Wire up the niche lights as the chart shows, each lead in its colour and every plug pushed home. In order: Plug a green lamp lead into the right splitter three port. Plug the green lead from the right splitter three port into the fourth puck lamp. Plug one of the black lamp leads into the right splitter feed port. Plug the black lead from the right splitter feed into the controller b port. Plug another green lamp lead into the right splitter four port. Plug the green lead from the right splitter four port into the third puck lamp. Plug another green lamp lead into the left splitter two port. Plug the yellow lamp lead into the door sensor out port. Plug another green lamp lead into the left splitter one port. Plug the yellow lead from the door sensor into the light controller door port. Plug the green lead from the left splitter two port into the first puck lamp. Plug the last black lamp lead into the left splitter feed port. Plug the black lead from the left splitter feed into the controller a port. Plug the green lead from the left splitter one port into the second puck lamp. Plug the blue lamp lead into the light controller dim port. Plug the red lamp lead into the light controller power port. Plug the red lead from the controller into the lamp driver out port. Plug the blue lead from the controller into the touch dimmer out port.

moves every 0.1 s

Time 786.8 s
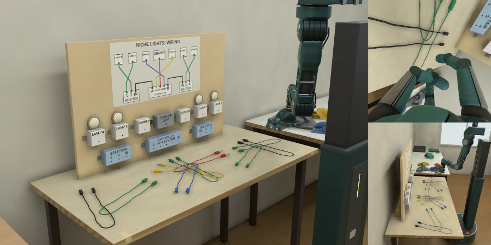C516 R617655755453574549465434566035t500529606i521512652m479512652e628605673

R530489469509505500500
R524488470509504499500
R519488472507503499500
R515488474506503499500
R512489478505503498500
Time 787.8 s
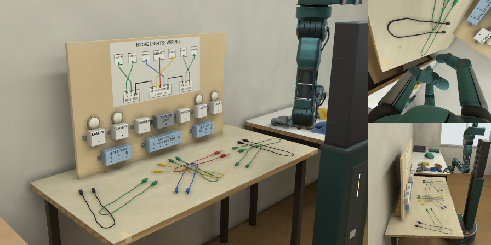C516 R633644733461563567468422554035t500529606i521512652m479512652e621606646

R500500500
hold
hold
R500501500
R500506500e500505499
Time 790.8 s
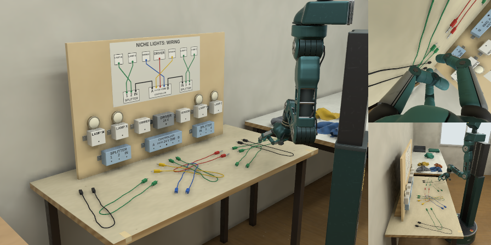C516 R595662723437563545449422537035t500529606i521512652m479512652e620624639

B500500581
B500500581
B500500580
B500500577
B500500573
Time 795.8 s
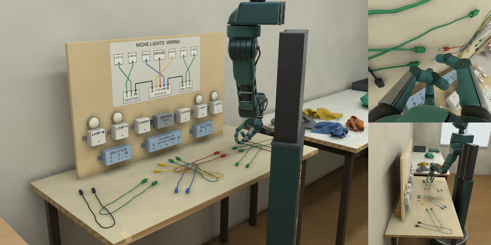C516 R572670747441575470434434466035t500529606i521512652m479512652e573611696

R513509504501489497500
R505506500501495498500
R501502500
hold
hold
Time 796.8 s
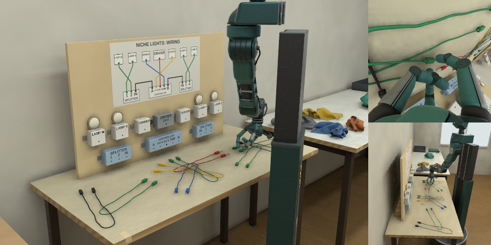C516 R575679747446577465436436458035t500529606i521512652m479512652e573609699

R500511500
R500506500
hold
hold
hold
Ri491495500m509495500
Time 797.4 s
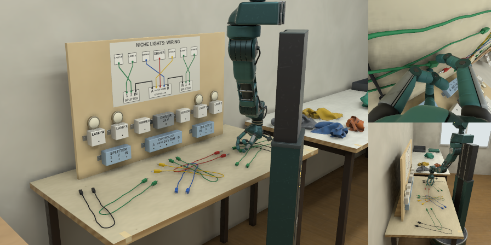C516 R575681747446577465436436458035t500529606i521512652m479512652e574609700

Ri482490491m518490491
Ri481489489m519489489
Ri481489488m519489488
Ri482489487m518489487
hold
hold
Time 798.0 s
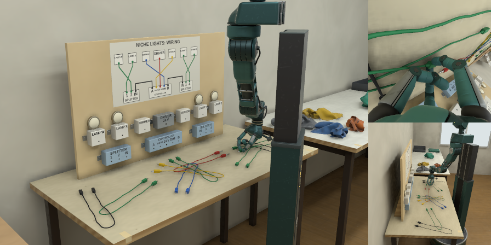C516 R575681747446577465436436458021t500529606i512507649m488507649e574609700

hold
hold
hold
hold
R499492501500502500500
R495485503500506500500
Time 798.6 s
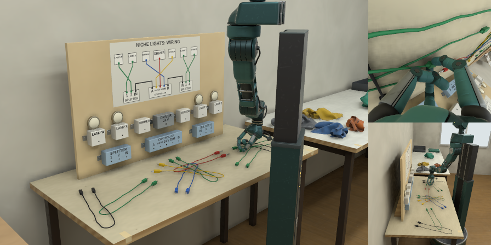C516 R575680748446577466435436459021t500529606i512507649m488507649e573609699

R486482507499517501500
R477484511498528502500
R471489514499535502500
R468493514499539502500
R466495514499540502500
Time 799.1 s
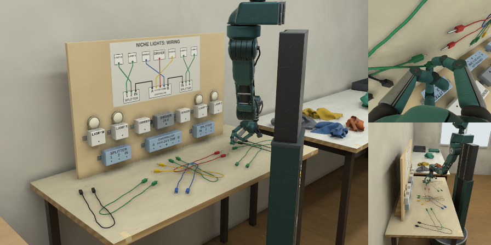C516 R564673753435575491425434491021t500529606i512507649m488507649e569614692

R466495515500539502500
R464494516500539501500
R463494518501538501500
R462496522501534501500
R463497525500528500500
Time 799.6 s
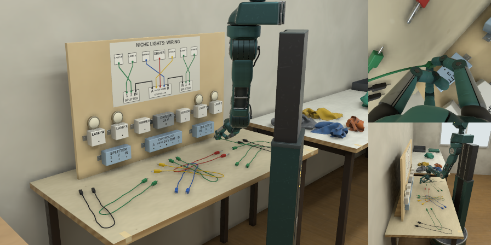C516 R543670765446574540441433545021t500529606i512507649m488507649e559619684

R471500523500517500500
R481502517500508501500
R492502509500503501500
hold
hold
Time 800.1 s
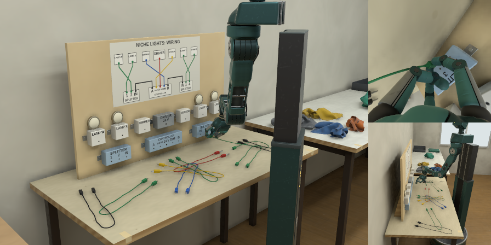C516 R534670772454574549449433554021t500529606i512507649m488507649e555617688

hold
hold
R504496505
R507491509
R505493508
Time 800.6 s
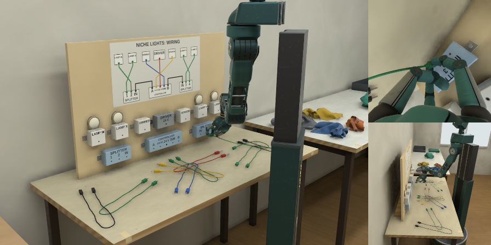C516 R535668774454574549449433554021t500529606i512507649m488507649e556616690

R500497506
R496500504
R494500505
R494500506
R495500506
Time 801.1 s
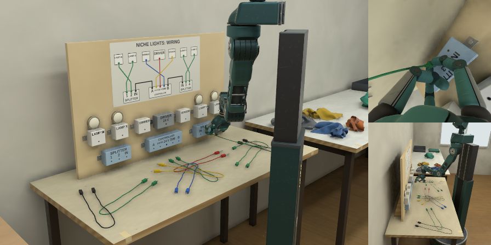C516 R534668777454574549449433554021t500529606i512507649m488507649e555615693

R497500503
hold
hold
hold
R494500505
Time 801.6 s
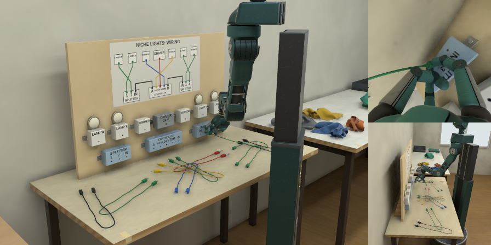C516 R533668778454574549449433554021t500529606i512507649m488507649e555614693

R490500510
R488500513
R487499513501499500500
R488500512
R491499509
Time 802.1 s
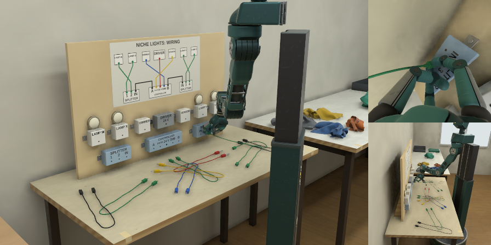C516 R531668780454575548449434555021t500529606i512507648m488507648e554612697

R495499504
R500499499t500500499
R501499498t500500498
hold
hold
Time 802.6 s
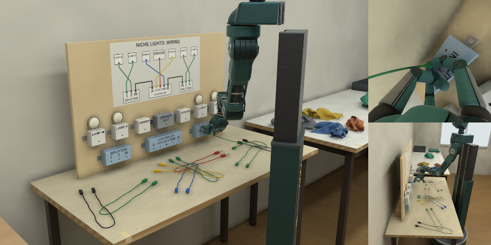C516 R531668780454574549449433554021t500529605i512507648m488507648e554614695

R499499499
R499499499t500500502i499499497m502499497
Ri509505498m491505498
Rm491505498
Ri509505498m491505498
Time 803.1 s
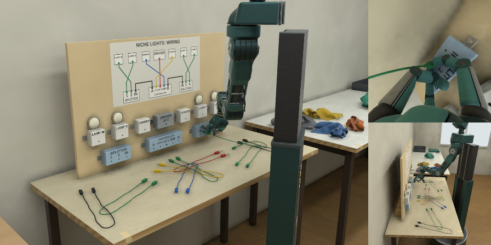C516 R531668780453574549449433553029t500529606i517510646m483510647e554613695

Ri509505501m491505501
Rt500500499i503502504m497502504
Rt500500498i498499504m502499504
Ri496498503m504498503
Ri497498503m503498503
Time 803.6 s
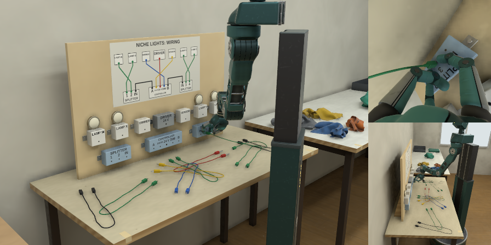C516 R531668779453574549449433553037t500529605i522513650m477513650e554613695

Rt500500501
hold
Rt500500502
hold
R501499499
R505495495
R510490489500497500500
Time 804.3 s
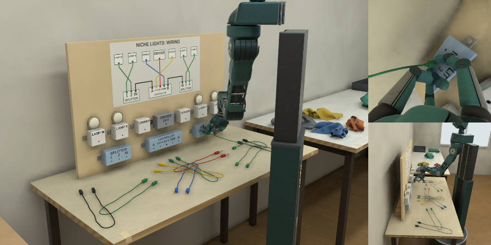C516 R532668779454574549449433553034t500529607i520512652m479512653e555614694

R517484483500487499500
R523481478499477499500
R524486481499468498500
R522494486499462497500
R521500490499459497500
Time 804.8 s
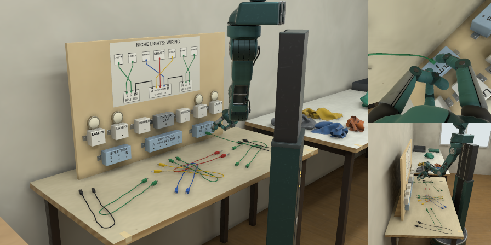C516 R542660769440575528431434531034t500529607i520512652m479512653e561614695

R521504492499459497500
R521507492500458497500
R522509492501458496500
R523510492501460496500
R524512492501461497500
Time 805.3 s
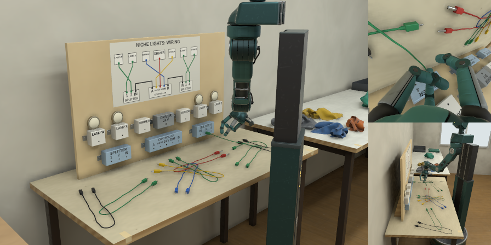C516 R554664764442579480426439473034t500529607i520512652m479512653e565606706

R524514492502463497500
R524514492502467497500
R518513493501476498500
R512510496501486499500
R505506497501494499500
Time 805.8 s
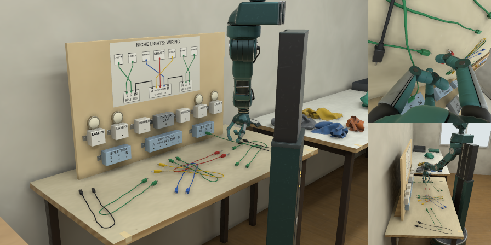C516 R566671759465581454450442436034t500529607i520512652m479512653e567602710

R501502499
hold
R500500500500500500500
hold
R500501500
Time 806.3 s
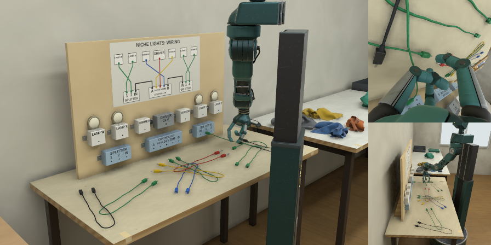C516 R567672759467582453452443434034t500529607i520512652m479512653e567602710

R500504500500503500500
R500508500500505500500
R500514500500504500500
R500518500500503500500
R500516500
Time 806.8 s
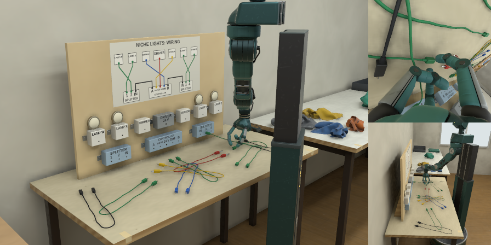C516 R567678759464582455448442437034t500529607i520512652m479512653e568601711

R500512501
R500507500
hold
hold
hold
Ri491495500m508495500
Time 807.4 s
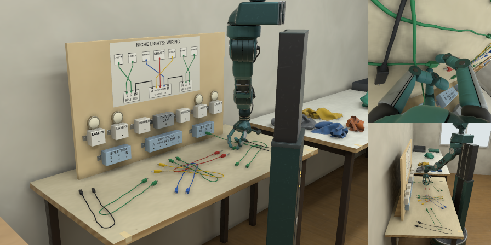C516 R567681759464582455448442437034t500529607i520512652m479512653e568600713

Ri481489490m518489491
Ri481489489m519489489
Ri481489488m519489488
Ri482490487m518489487
hold
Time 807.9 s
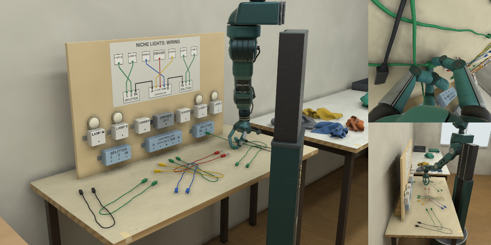C516 R567681759464582455448442437021t500529607i511506649m487507650e568600713

hold
Rt500500499
Rt500500498
hold
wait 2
R500493501500501501500
